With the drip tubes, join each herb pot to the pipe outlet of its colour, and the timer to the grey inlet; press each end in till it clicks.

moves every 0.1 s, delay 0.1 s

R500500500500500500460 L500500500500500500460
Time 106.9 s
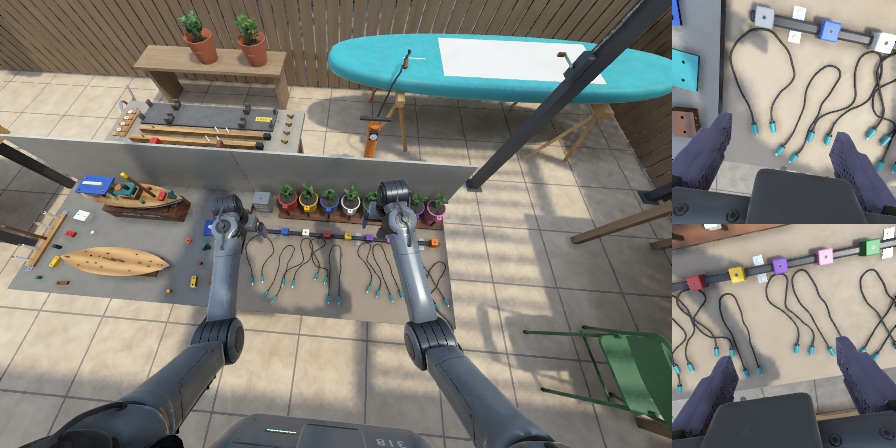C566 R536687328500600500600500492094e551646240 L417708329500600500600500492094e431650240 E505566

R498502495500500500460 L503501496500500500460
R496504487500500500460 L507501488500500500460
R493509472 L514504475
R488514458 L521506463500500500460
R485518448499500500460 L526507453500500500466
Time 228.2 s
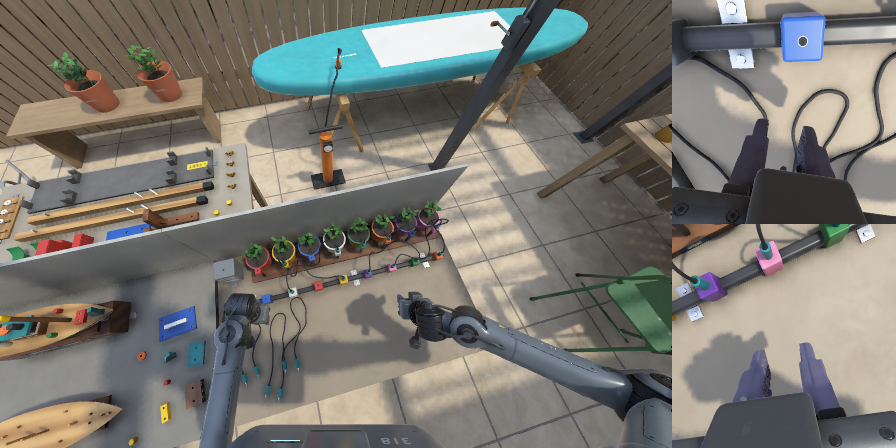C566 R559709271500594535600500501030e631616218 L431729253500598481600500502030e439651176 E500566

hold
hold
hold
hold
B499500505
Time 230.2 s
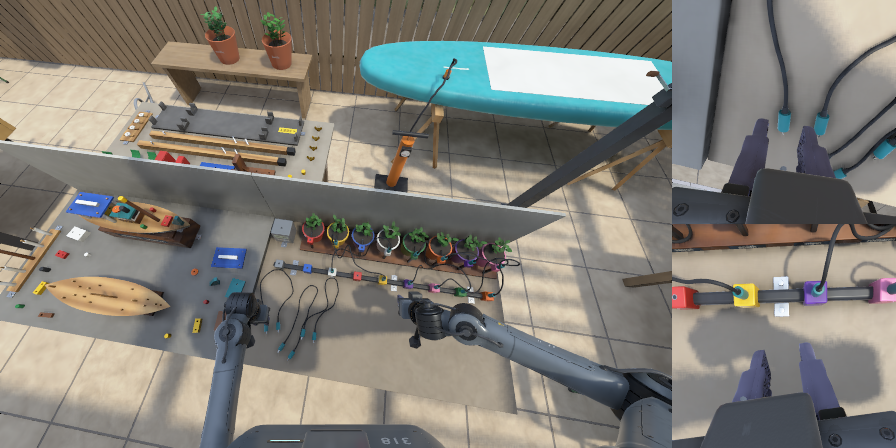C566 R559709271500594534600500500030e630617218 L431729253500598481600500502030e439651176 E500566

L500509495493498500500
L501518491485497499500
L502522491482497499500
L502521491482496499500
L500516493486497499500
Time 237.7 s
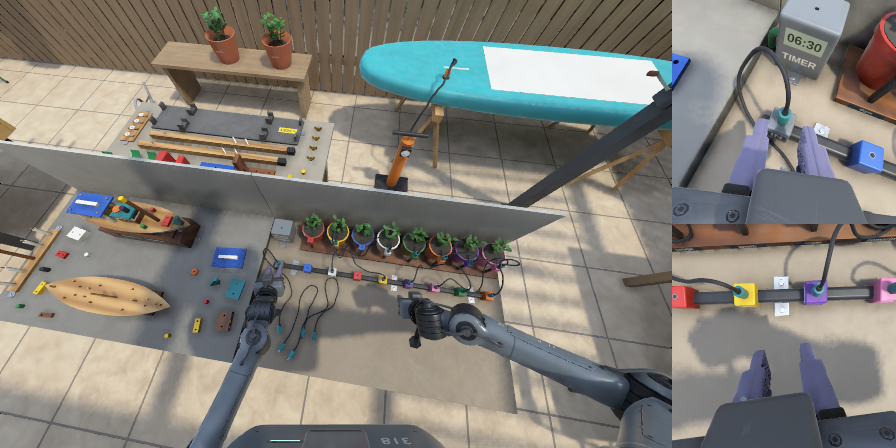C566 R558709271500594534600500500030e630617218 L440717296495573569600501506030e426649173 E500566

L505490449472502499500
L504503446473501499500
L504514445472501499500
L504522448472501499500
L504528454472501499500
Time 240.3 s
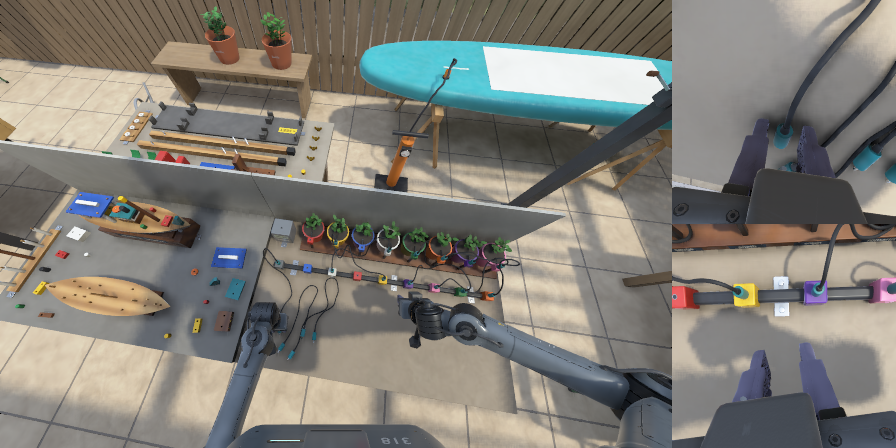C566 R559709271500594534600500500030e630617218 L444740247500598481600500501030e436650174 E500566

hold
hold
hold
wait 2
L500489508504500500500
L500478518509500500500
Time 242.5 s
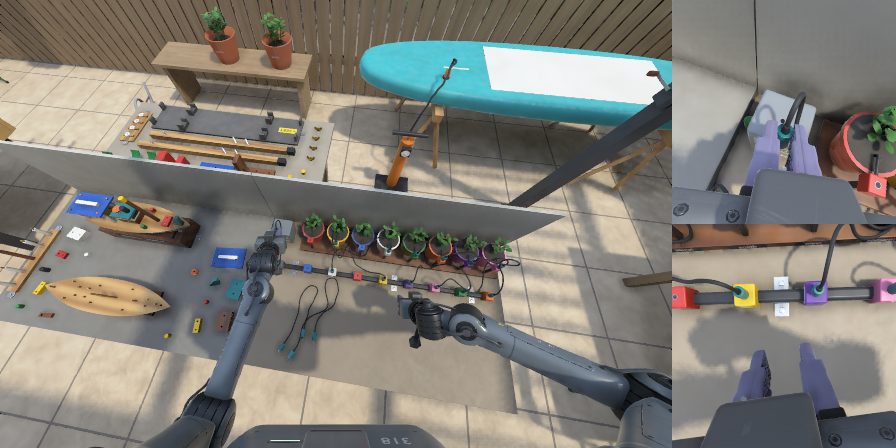C566 R559709271500594534600500500030e630617218 L442703337495559580600500506013e431656206 E500566

L500507512508500501500
L500505505504500500500
hold
hold
hold
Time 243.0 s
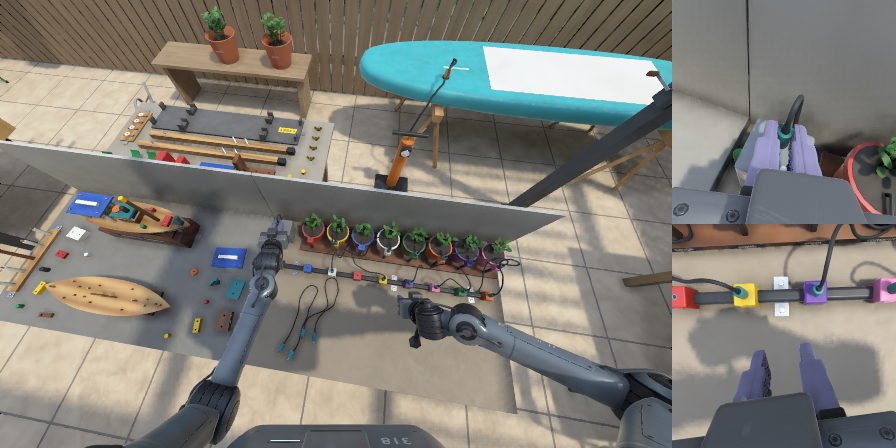C566 R558709271500594534600500500030e630617218 L442706342495550587600500506013e431656208 E500566

L500507499
L500512499
L501512500
L500509500
L500507500
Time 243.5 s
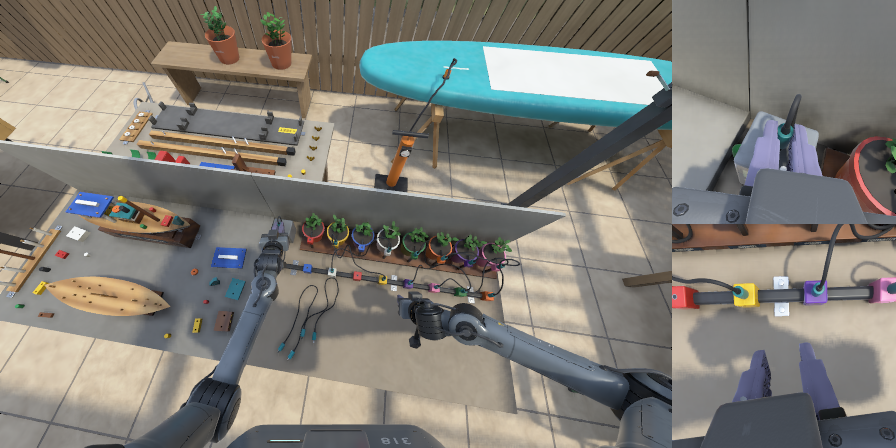C566 R559709271500594534600500500030e630617218 L442710342495550587600500506013e432656209 E500566

L500506500
L500505500
L500505500499500500500
L500509498498500500500
L500513495497500500500
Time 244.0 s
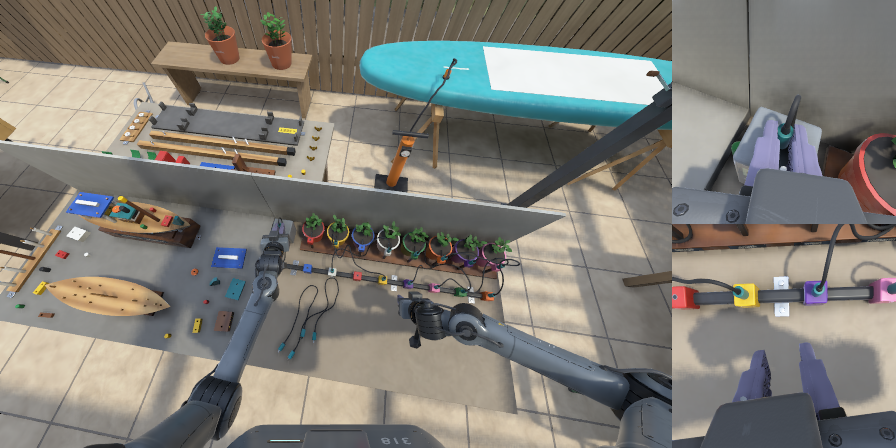C566 R558709271500594534600500500030e630617218 L442712342495550587600500506013e432656210 E500566

L500517493496500500500
L500520491495500500500
L500524489494500500500
L501527487493500500500
L501527488
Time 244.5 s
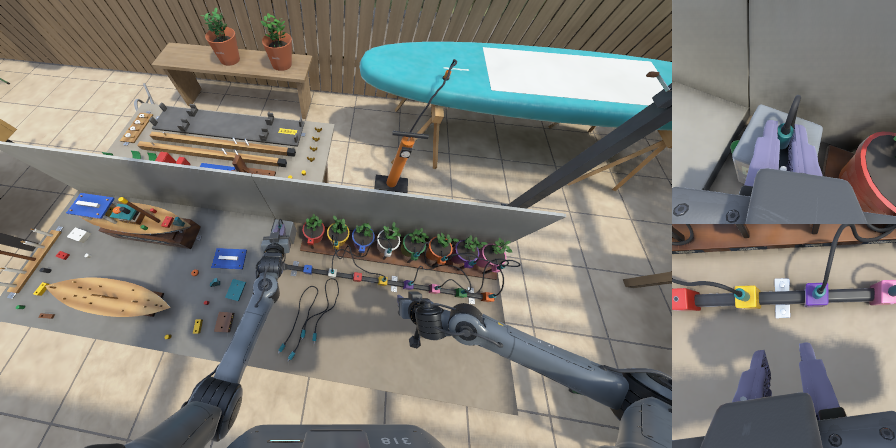C566 R558710271500594535600500500030e630617218 L442714341495548587600499506013e433656209 E500566

L500524490493500500500
L500515495495500501500
L500506499497500501500
L500504500
L500504500498500501500
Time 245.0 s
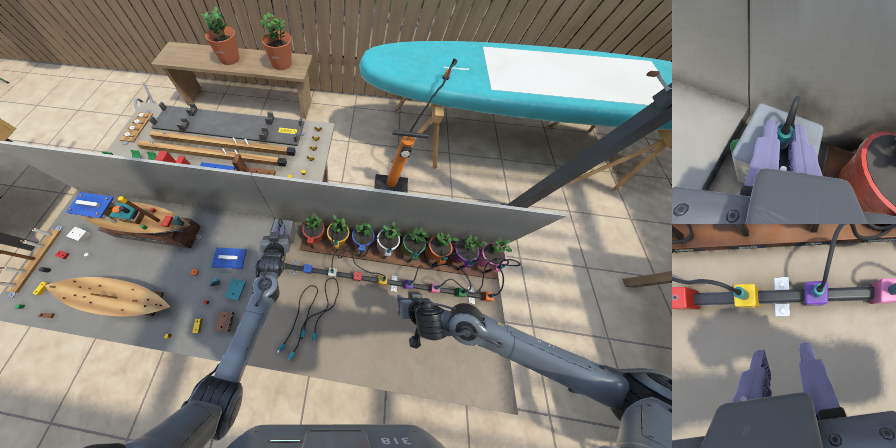C566 R558709271500594534600500500030e630617218 L442713342495550587600499506013e433656210 E500566

hold
hold
L500508496498500501500
L500511493497500501500
L500516491496500501500
L501520489495500501500
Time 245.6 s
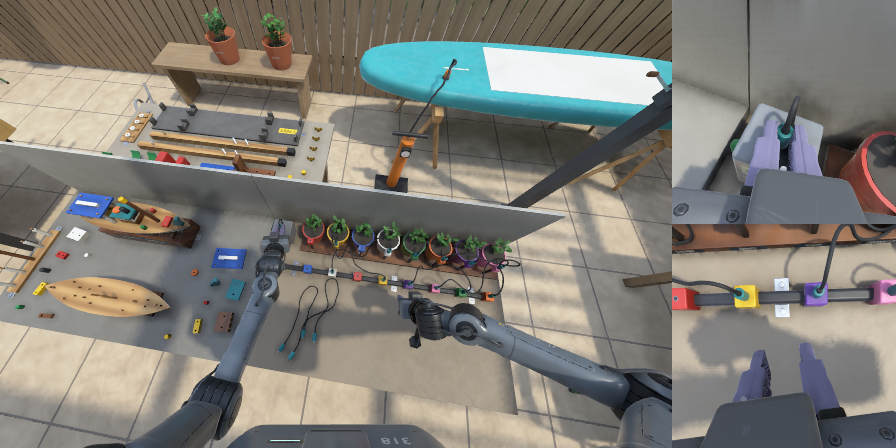C566 R558709271500594535600500500030e630617218 L442714342495550587600499506013e433656209 E500566

L501524488493500500500
L501527486
L501528487493500501500
L501526489493500501500
L500516494495500501500
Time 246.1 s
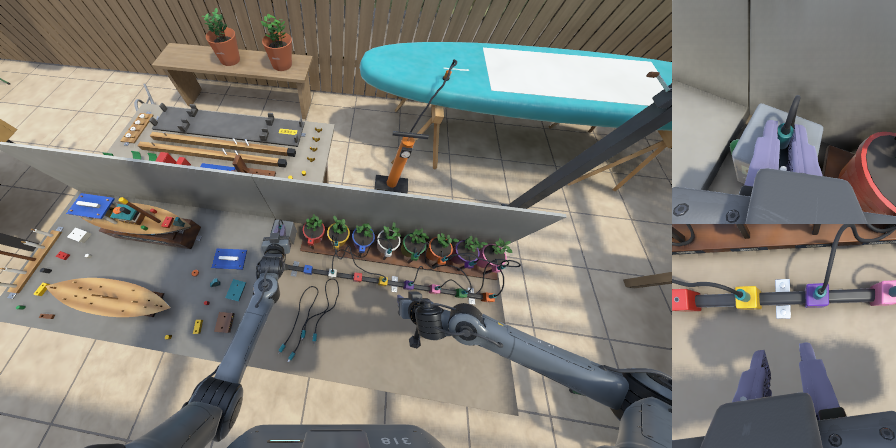C566 R558710271500594535600500500030e630617218 L442714341495548587600499506013e433656209 E500566

L500506499497500501500
L500504500
hold
hold
hold
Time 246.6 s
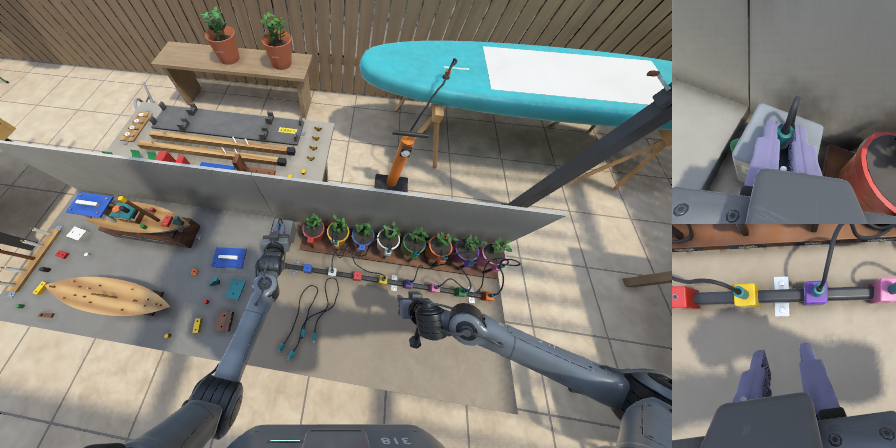C566 R558709271500594534600500500030e630617218 L442714342495550587600499506013e433656210 E500566

L500504499500500501510
L500504500500500501509
L500504500499500501500
hold
hold
hold
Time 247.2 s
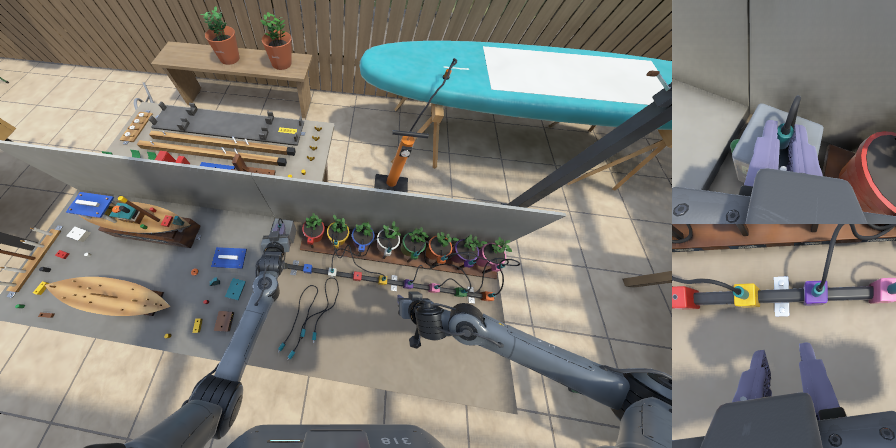C566 R558709271500594534600500500030e630617218 L442714342495550587600499506022e433656210 E500566

L501503499
L501494501
L501485503
L500480505
L499483504
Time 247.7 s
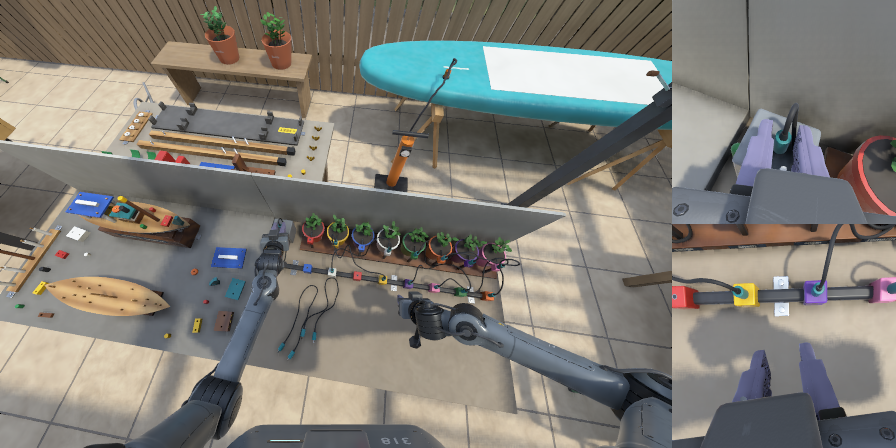C566 R559709271500594534600500500030e630617218 L442709343495550586600500506022e432656210 E500566

L500490502
L500497501
hold
L500500500500500500487
hold
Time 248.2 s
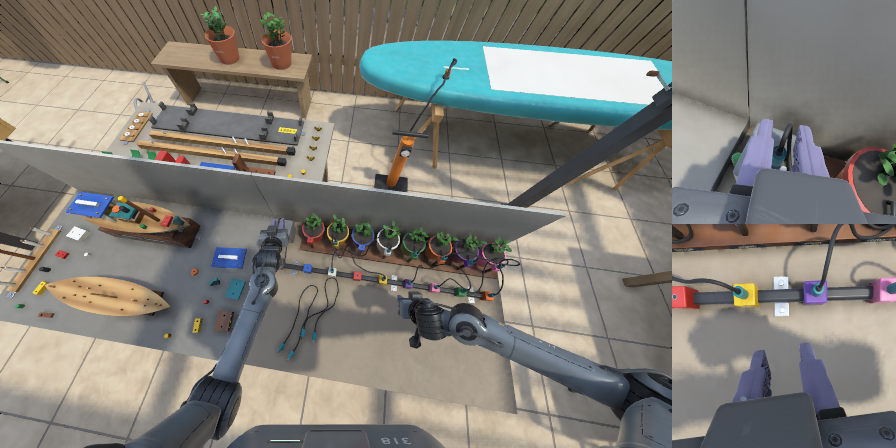C566 R559709271500594534600500500030e630617218 L442705344495550586600500506022e432656210 E500566

hold
hold
hold
hold
L500501500
L500507498
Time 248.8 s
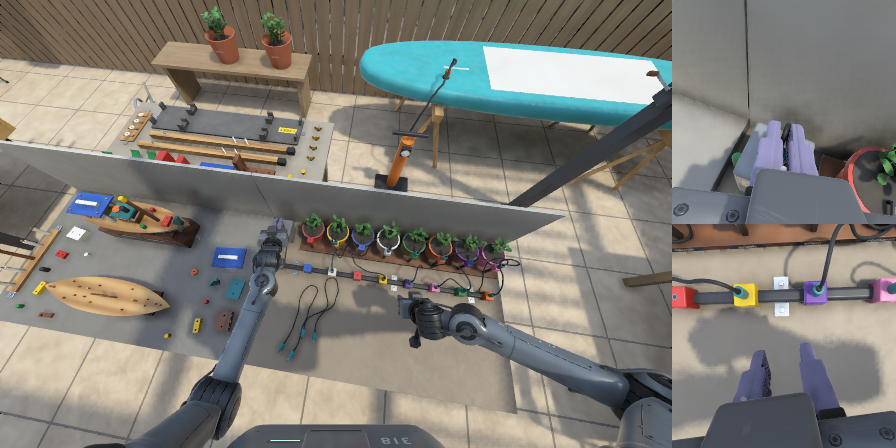C566 R559709271500594534600500500030e630617218 L442706344495550586600500506009e432656210 E500566

L500513496498500500500
L500515495497500500500
L500517493497500500500
L501522490496500500500
L501526488494500500500
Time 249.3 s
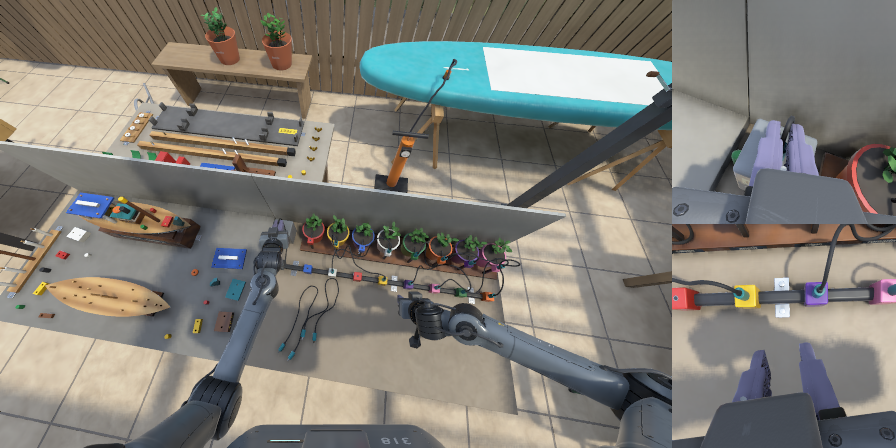C566 R558710271500594535600500500030e630617218 L442708343495550586600500506009e432656209 E500566

L501526489
L500524491495500500500
L500514496497500500500
L500505500498500500500
L500503501
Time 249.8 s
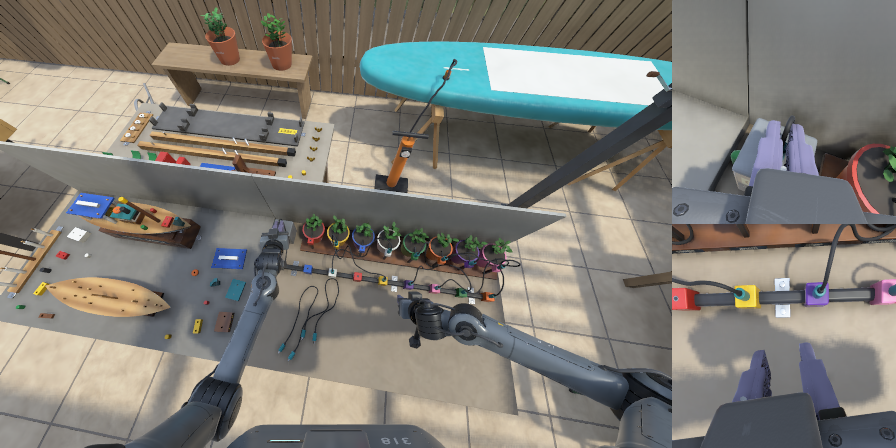C566 R558710271500594534600500500030e630617218 L442708343495549587600500506009e432656209 E500566

L500503502498500500500
hold
L500503501
L500503501499500500521
hold
hold
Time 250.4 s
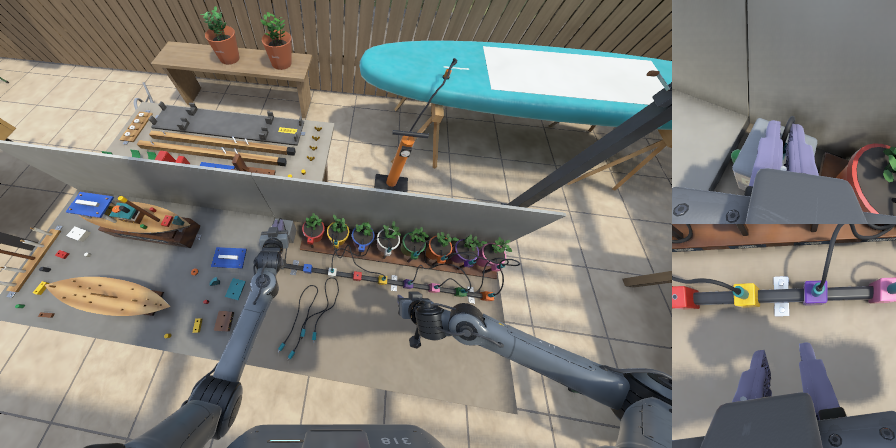C566 R559709271500594534600500500030e630617218 L442708343495550586600500506009e432656210 E500566

hold
hold
hold
R499500500 L500499500
R495501499 L500496497500501501500
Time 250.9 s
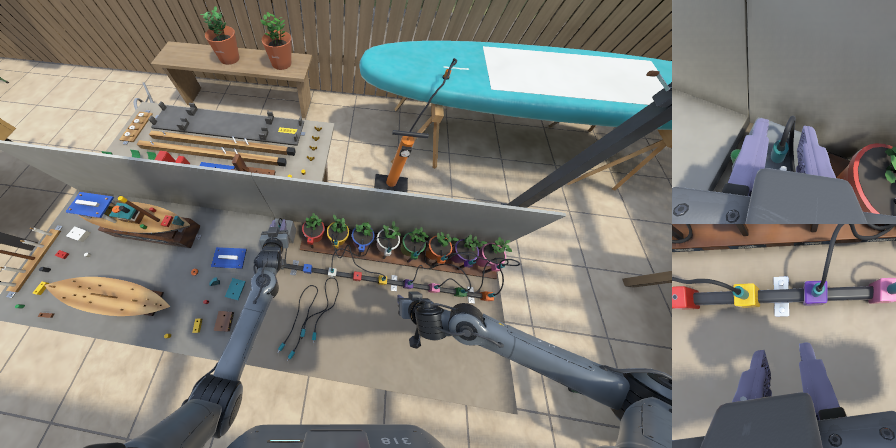C566 R558709271500594534600500500030e630617218 L442708344495550586600500506030e432656211 E500566

R488503499 L501492493498502501500
R476506497 L503487486493506503500
R467507497 L505482481488511506500
R461508496499502501500 L509481478486514507500
R461509496498505501500 L514483476485514507500
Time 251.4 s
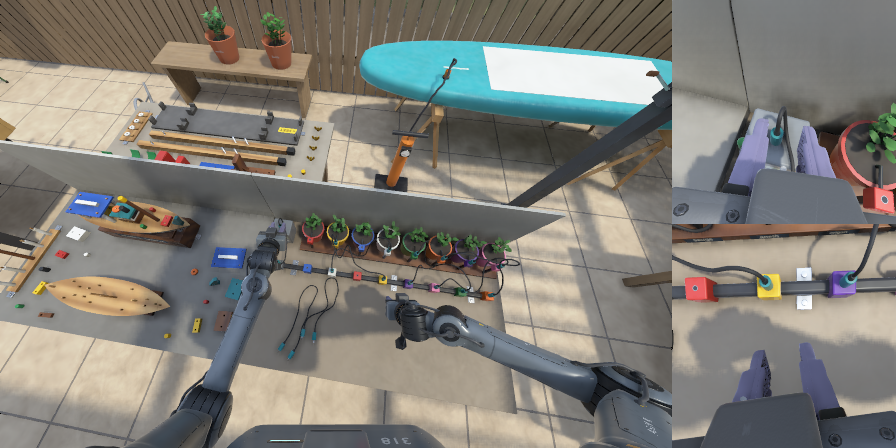C566 R545712269500594534600501499030e622627220 L445701336503563578599507491030e426655205 E500566

R461510495495512503500 L519489474484515508500
R461510494492519506500 L522495473484515508500
R461511493491522506500 L522499471484514508500
R462511493491523506500 L522502470484514507500
R461511494491523506500 L521504471484515507500
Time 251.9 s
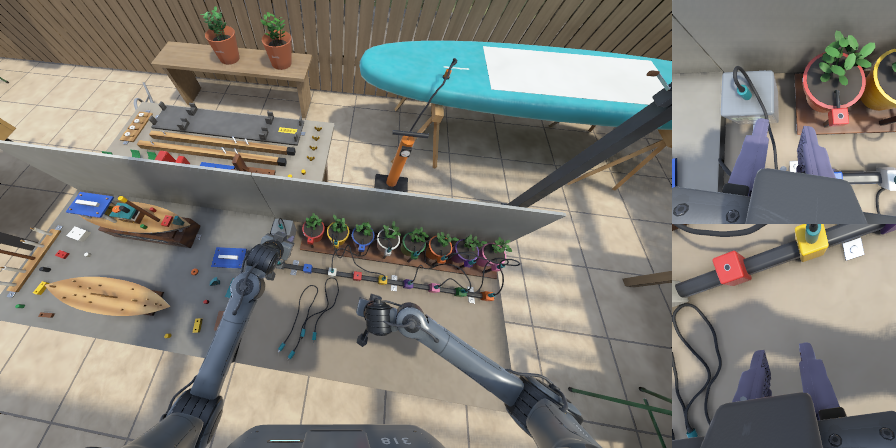C566 R523718266500598520593507465030e595648208 L456698320510584554591514461030e424655204 E500566

R461511494491523506500 L521505470484515507500
R461512494491523506500 L520507470484514507500
R462512495491522506500 L519510470484514508500
R462512495492522506500e462506499 L518513471484515508500
R463512495492522507500e466503500 L515515472484515507500
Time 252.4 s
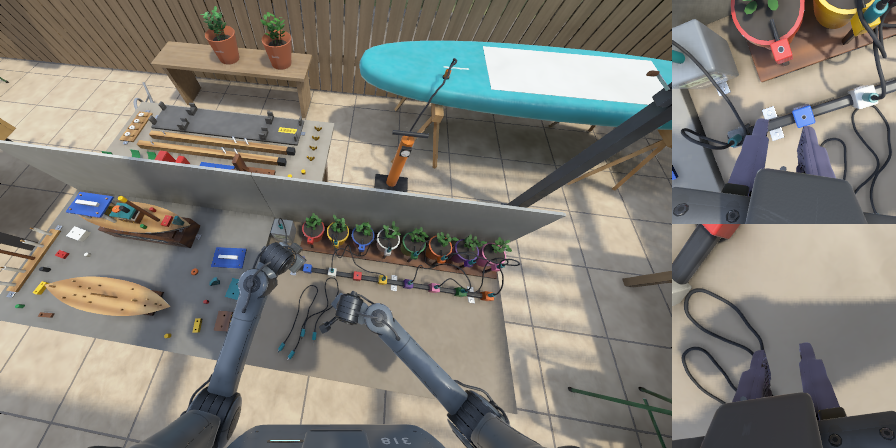C566 R501725263494600504568507427030e570655202 L466702304507597524574511434030e435656206 E500566

R469511496492523507500 L512517476484514507500
R475510496491522506500 L509517482485513507500
R482507497493518505500 L505512489488511506500
R490504498495513504500 L502508493492507504500
R496502499497507502500 L502504497496503501500
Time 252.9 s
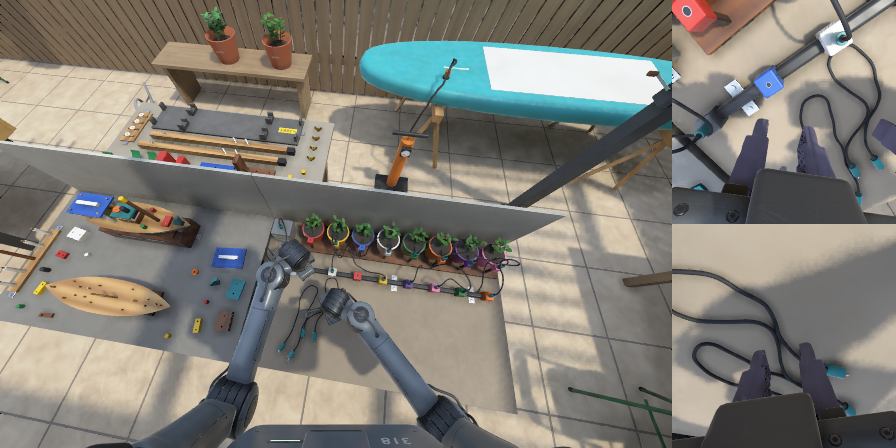C566 R489730261483598493537500407030e555655198 L470710295499600500557501418030e442655211 E500566

hold
L499500500500500500500
hold
L500500500
hold
R501500500
hold
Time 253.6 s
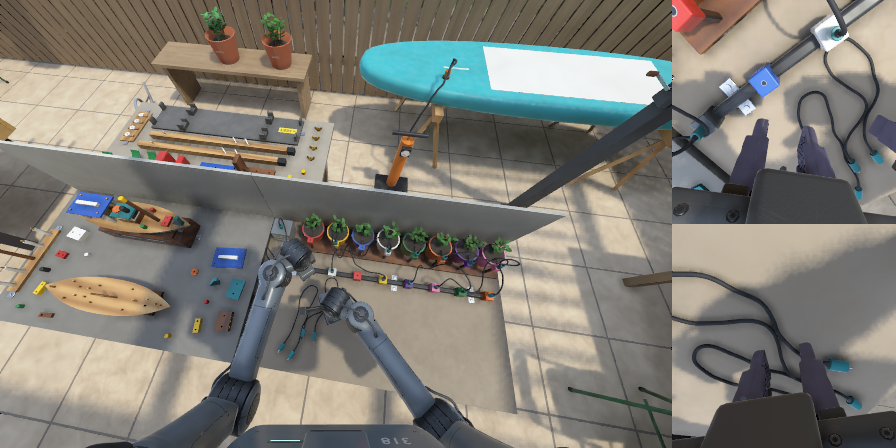C566 R489730261482598493536500407030e554655198 L470710295499600499557500418030e443655211 E500566

hold
hold
B498501504
B494502515
B487504531
B481506547
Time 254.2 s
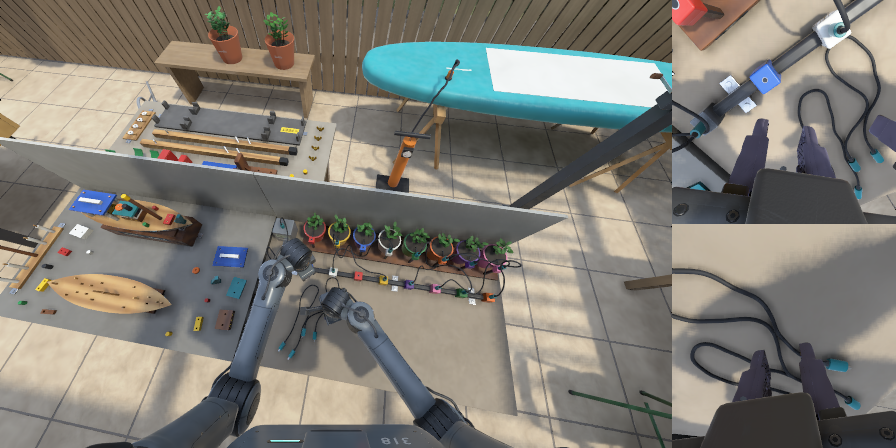C566 R489730261482598493536500407030e554655198 L470710295499600499557500418030e442655209 E500566

B476508558
B473509565
R500500499 B472509568
B473508565
B476507558
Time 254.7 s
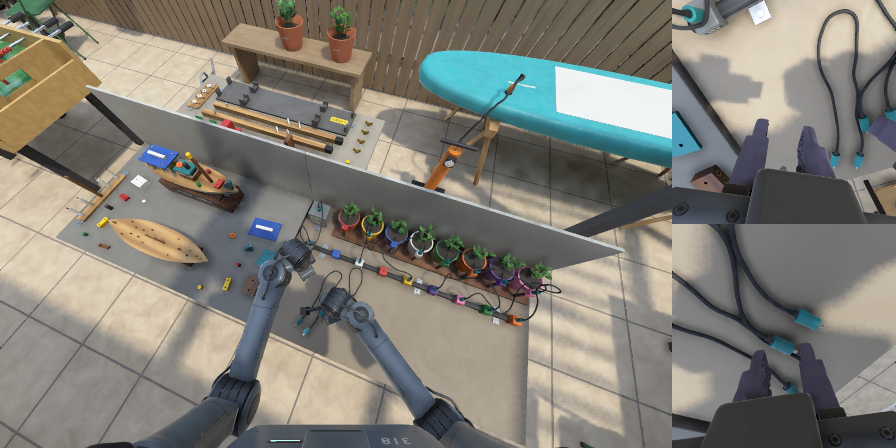C566 R489730261482598493536500407030e554655198 L470710295499600499557500418030e442655209 E500566

B480506547
B486504534
B493502517
hold
hold
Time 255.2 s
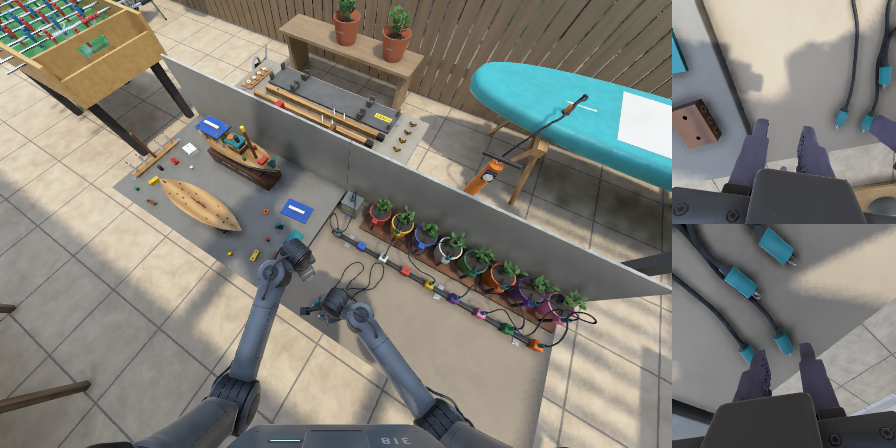C566 R489730261482598493536500407030e555655198 L470710294499600499557500418030e443655212 E500566

hold
hold
hold
hold
hold
Re503501505
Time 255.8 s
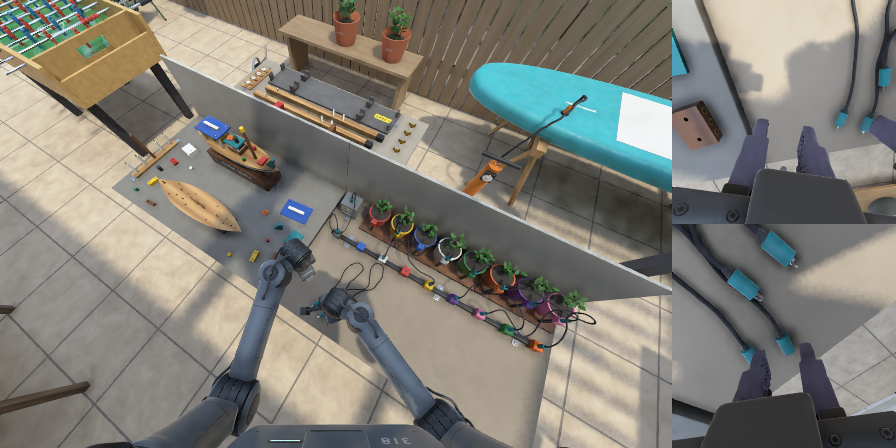C566 R489730261482598493536500407030e554655198 L470710295499600499557500418030e442655211 E500566

Re506501509
Re506501511
R499501500e504500510
R497508499497498506500e496500505
R494516498494497513500
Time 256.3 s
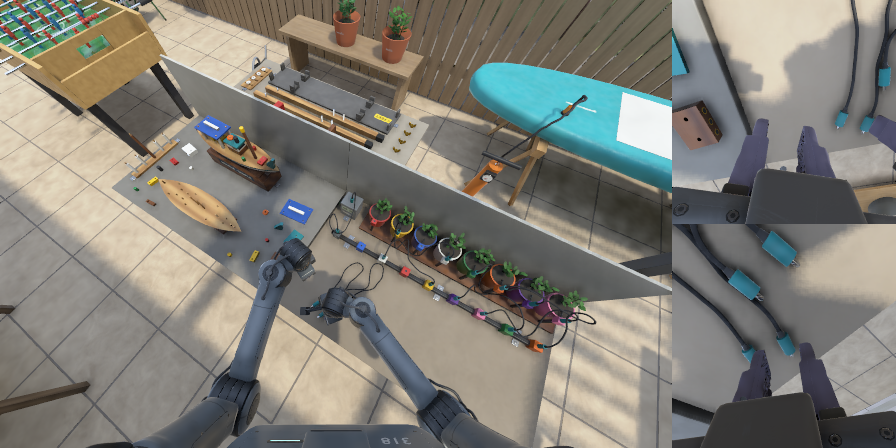C566 R489730261481598493536500407030e556656203 L470710295499600499557500418030e442655211 E500566

R492520497493497516500
R492520497493496516500
R495515498495497513500
R497509499497498509500
R499506499498499505500
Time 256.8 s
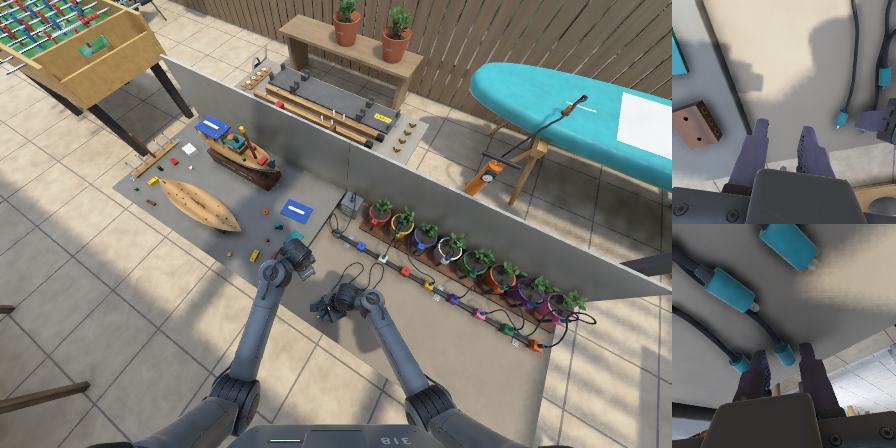C566 R485740260457588480541500409030e550655206 L470710295499600499557500418030e442655211 E500566

R500503500
R500501500
R500501500500500500470
hold
hold
hold
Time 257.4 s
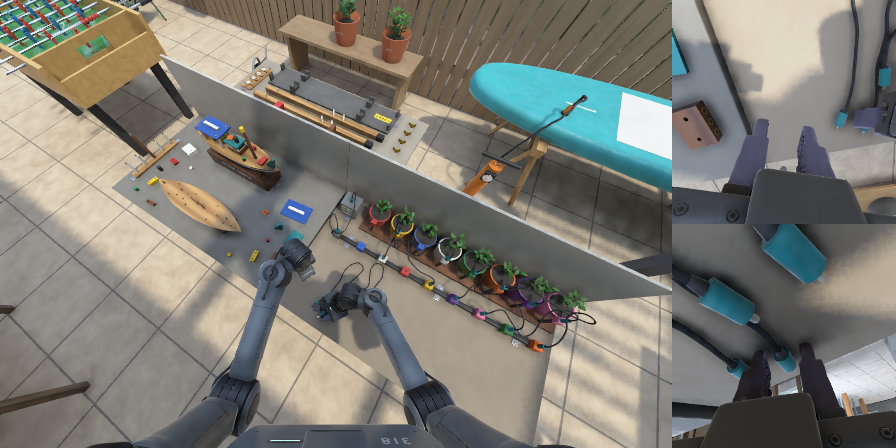C566 R485741259454586479542500409030e549655207 L470710295499600499557500418030e442655211 E500566

hold
hold
hold
hold
R502494497 L501500498499500501500
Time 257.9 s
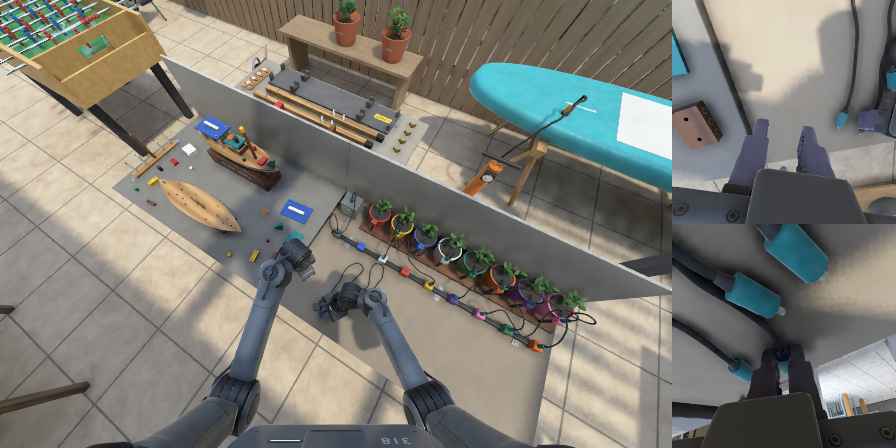C566 R485741260454586479542500409013e549655207 L470710295499600499557500418030e443655211 E500566

R504487494500500499500 L503500494498500503500
R510482488502500496500 L511503481498501504500
R517481479504500492500 L518506469497501504500
R522485471504500490500e521498464 L522514462497500504500
R524489470504500490500e530497467 L522522464497500504500
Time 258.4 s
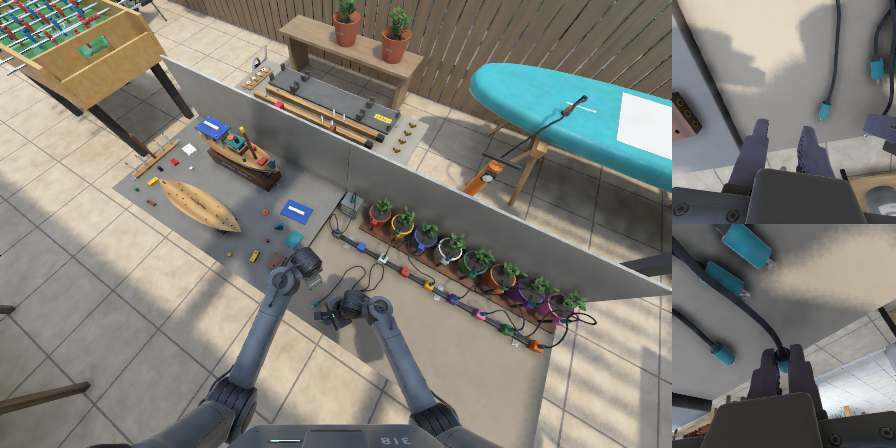C566 R492732251464592483542500409013e554655193 L477713283492600494556500417030e440656208 E500566

R524492472505500490500 L517531471497500504500
R523495473505500489500 L513535478497501504500
R517498480504500490500 L508530486497501503500
R511499488504500492500 L504520493498500502500
R505499495 L501510499
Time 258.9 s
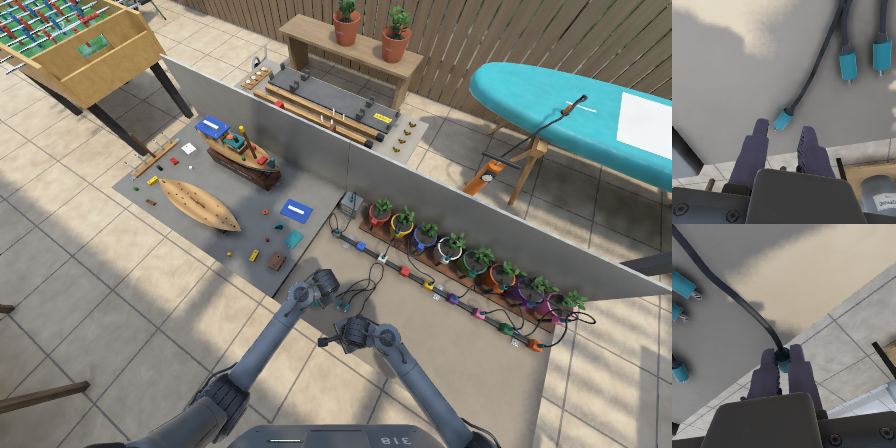C566 R502730239481598491542500409013e573652185 L483729272485598489556500417030e436656211 E500566

hold
L500500500500500500500
hold
L500500500500501501500
L497503498498504504500
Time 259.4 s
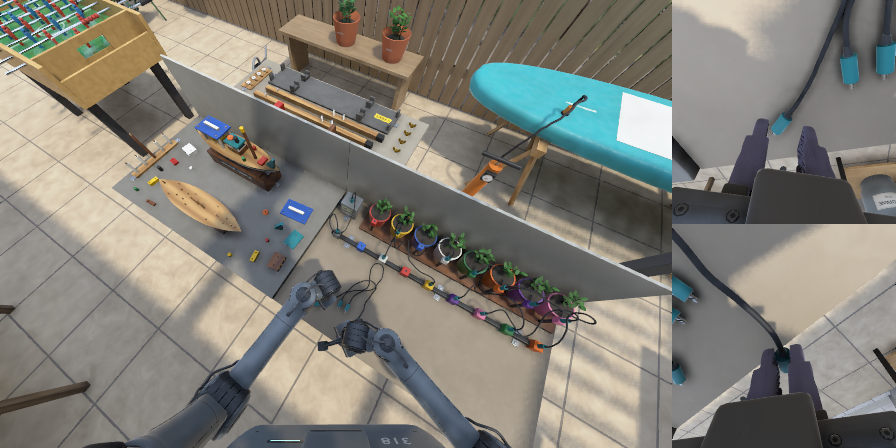C566 R503730238482598492542500409013e575652185 L483730272484598489555500417030e436656211 E500566

L495507496497508507500
L495511494496510509500
L494514494495511510500
L494514495495512510500
L495513496496512510500
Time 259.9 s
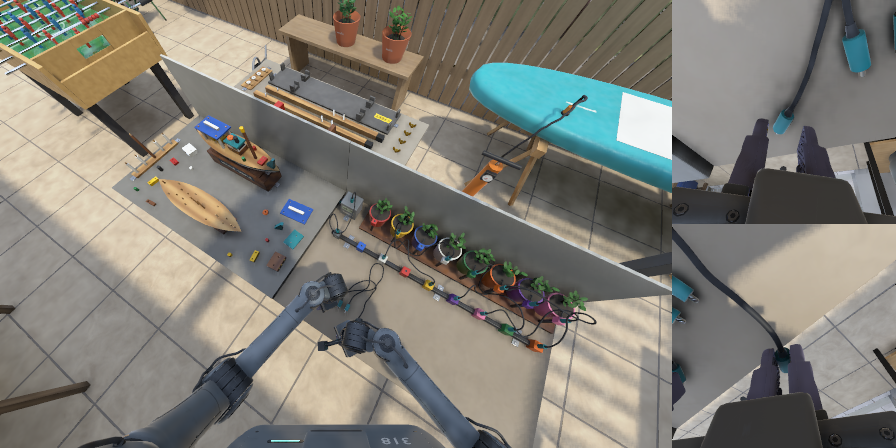C566 R503730238482598492542500409013e575652185 L480736269465593487538501408030e437655220 E500566

L496511498496511510500
L497509500496510509500
L498506500497506506500
L499503500499503502500
L500503500
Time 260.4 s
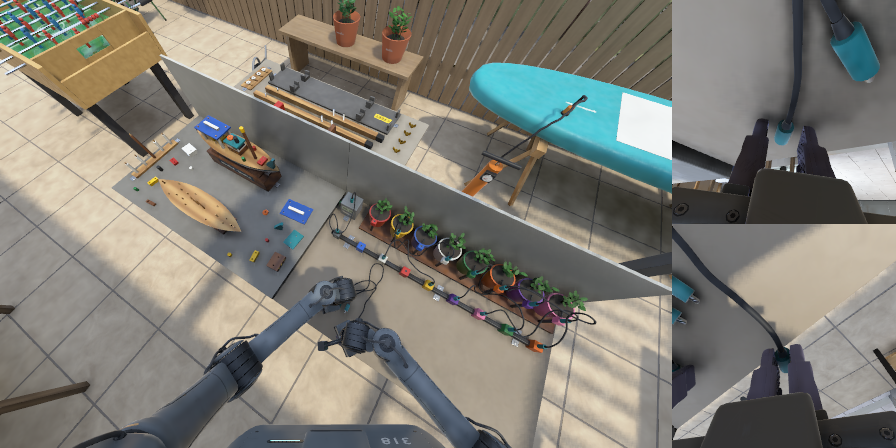C566 R503730238482598492542500409013e574652185 L479740268452587488524500403030e442653227 E500566

L500503500500500500500
hold
hold
L500500500500500500470
hold
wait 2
